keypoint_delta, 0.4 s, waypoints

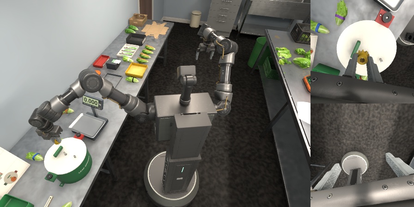R 418 784 1263, 0 100 0, 99 0 11, 110. L -546 877 525, 0 100 0, 100 0 -7, 23. Base. Camera 1146, 1 73 68, 100 -2 0

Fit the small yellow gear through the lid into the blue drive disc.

R500500500 L520500461478500500522500496 B500500500
